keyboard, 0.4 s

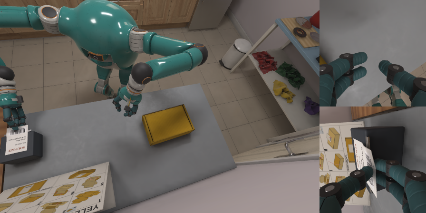R -526 719 184, 26 41 -87, -12 91 39, 0, tips 0 -8 147, 12 8 147, -12 9 148. L -70 635 257, -31 93 -22, -93 -25 25, 16, tips 0 17 145, 12 -16 147, -12 -16 147. Base. Camera 798, 14 90 41, 99 -15 0

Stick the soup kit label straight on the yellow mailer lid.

R> thumb 0 13 -6 index 0 -3 -3 middle 0 -4 -3
